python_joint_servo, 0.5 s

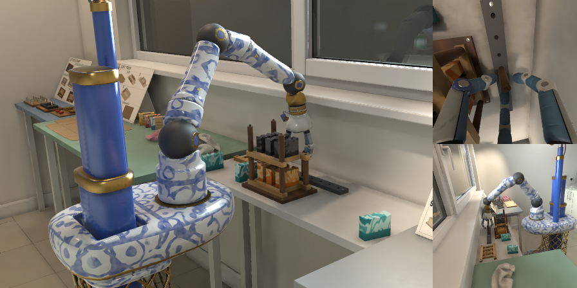R joints -33 37 -37 98 29 46 21, 574 48 95, 14 -1 -99, 79 -60 12, 33, tips 0 -24 146, 21 12 147, -21 12 147. Torso joints 457. Base. Camera -615 -1195 627, 53 80 -27, 82 -57 -5
arm.servo_j([-0.578, 0.652, -0.649, 1.706, 0.503, 0.808, 0.374])
arm.gripper.move(0.033)
arm.move_thumb(0.000, -0.024, 0.146)
arm.move_index(0.021, 0.012, 0.147)
arm.move_middle(-0.021, 0.012, 0.147)
torso.move(0.457)
base.move(0.000, 0.000, 0.000)

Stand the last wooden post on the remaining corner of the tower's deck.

arm.servo_j([-0.575, 0.656, -0.644, 1.709, 0.509, 0.799, 0.370])
arm.gripper.move(0.015)
arm.move_thumb(0.000, -0.014, 0.146)
arm.move_index(0.013, 0.008, 0.147)
arm.move_middle(-0.013, 0.008, 0.147)
